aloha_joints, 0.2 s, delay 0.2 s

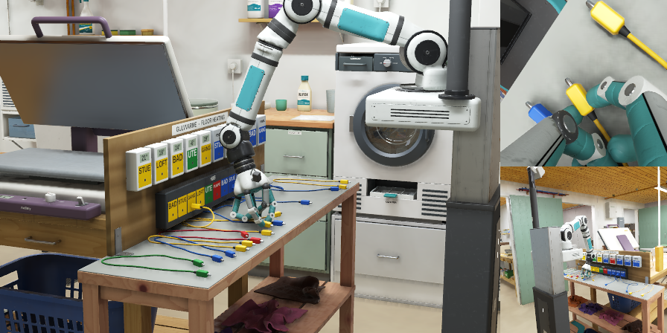R joints -21 63 96 22 44 19, 443 215 17, -41 12 -91, 86 -27 -43, 39, tips 0 28 101, 15 -2 144, 16 22 108, -16 22 108, -10 0 141. Torso joints 831. Base. Camera -346 2206 562, 38 -91 -18, -92 -38 0
[-0.361, 1.099, 1.669, 0.383, 0.766, 0.335, 0.25, 0.000, 0.028, 0.101, 0.015, -0.002, 0.144, 0.016, 0.022, 0.108, -0.016, 0.022, 0.108, -0.010, 0.000, 0.141, 0.831, 0.000, 0.000, 0.000]

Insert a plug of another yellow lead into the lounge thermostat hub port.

[-0.352, 1.033, 1.691, 0.243, 0.830, 0.237, 0.24, 0.000, 0.028, 0.100, -0.001, -0.001, 0.134, 0.016, 0.022, 0.108, -0.016, 0.022, 0.108, 0.006, 0.000, 0.131, 0.831, 0.000, 0.000, 0.000]
